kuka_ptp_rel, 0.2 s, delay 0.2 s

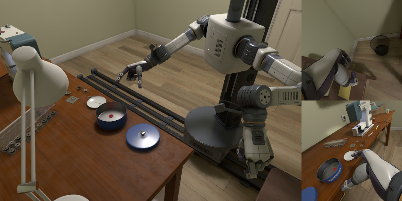R joints 61 1 -56 90 3 -82 119, 673 109 93, 53 63 -57, 77 -64 0, 96, tips 15 -12 123, 24 105 124, 6 106 125, -10 40 66, -21 39 60. L joints 93 89 -81 89 -125 88 -113, 457 677 83, 0 0 -100, -34 -94 0, 20, tips 17 -22 106, 17 -71 107, 6 -44 74, -10 -40 66, -22 -39 60. Torso joints 458. Base. Camera 861 953 646, -27 -75 -61, -94 34 0

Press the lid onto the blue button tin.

R: PTP_REL {A1 0.00, A2 -0.63, A3 -0.17, A4 -1.64, A5 -0.35, A6 1.11, A7 0.13}
L: PTP_REL {A1 -0.38, A2 -1.35, A3 0.26, A4 1.07, A5 0.67, A6 -0.94, A7 -1.19}
L: GRIP(24.6)
L: SET_thumb({thumb_x -1.0, thumb_y 2.9, thumb_z -0.4})
L: SET_index({index_x -1.0, index_y -2.3, index_z -0.5})
